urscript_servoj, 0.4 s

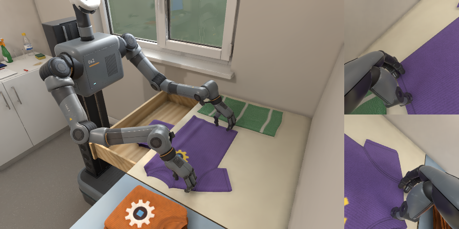R joints 33 17 -22 77 12 -68 29, 698 -177 157, 0 1 -100, 100 -1 0, 47, tips 17 15 124, 26 79 124, 6 79 125, -15 79 121. L joints 29 18 -11 79 14 -68 17, 692 254 158, 0 0 -100, -100 0 0, 47, tips 17 -15 124, 26 -79 124, 6 -79 125, -15 -79 121. Torso joints 602. Base. Camera 997 -703 911, -45 69 -57, 84 54 -2
servoj([0.5680, 0.3004, -0.3842, 1.3526, 0.2027, -1.1801, 0.5031]) # right
rq_move(129) # right
set_thumb([0.017, 0.015, 0.124]) # right
set_index([0.026, 0.079, 0.124]) # right
set_middle([0.006, 0.079, 0.125]) # right
set_ring([-0.015, 0.079, 0.121]) # right
servoj([0.5059, 0.3165, -0.1929, 1.3784, 0.2376, -1.1844, 0.2923]) # left
rq_move(130) # left
set_thumb([0.017, -0.015, 0.124]) # left
set_index([0.026, -0.079, 0.124]) # left
set_middle([0.006, -0.079, 0.125]) # left
set_ring([-0.015, -0.079, 0.121]) # left
set_torso([0.602])
set_base([0.000, 0.000, 0.0000])

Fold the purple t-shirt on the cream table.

servoj([0.5653, 0.2976, -0.3877, 1.3411, 0.1979, -1.1652, 0.5050]) # right
rq_move(130) # right
set_thumb([0.017, 0.014, 0.124]) # right
set_index([0.027, 0.079, 0.124]) # right
set_middle([0.006, 0.078, 0.124]) # right
set_ring([-0.016, 0.079, 0.121]) # right
servoj([0.5020, 0.3129, -0.1964, 1.3695, 0.2326, -1.1703, 0.2942]) # left
rq_move(129) # left
set_index([0.027, -0.078, 0.124]) # left
set_ring([-0.016, -0.079, 0.121]) # left
set_base([0.000, 0.000, 0.0003])
